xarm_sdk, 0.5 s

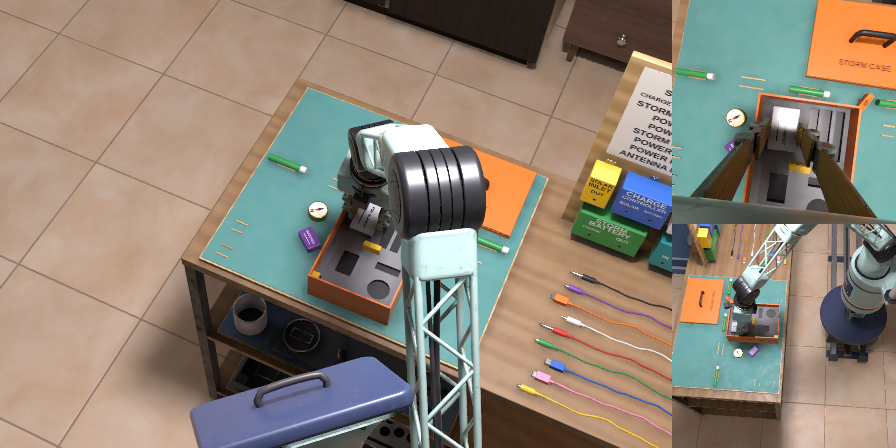R 797 243 899, 20 1 -98, -23 -97 -5, 53. Base. Camera -346 174 2612, 54 6 -84, 18 -98 4
arm.set_servo_cartesian([796.5, 243.0, 899.4, -177.0, -11.1, -13.8])
arm.set_gripper_position(255)
base.move(0.0, 0.0, 0.0)

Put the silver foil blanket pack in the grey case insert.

arm.set_servo_cartesian([796.5, 243.0, 898.3, -176.9, -11.1, -13.8])
arm.set_gripper_position(328)
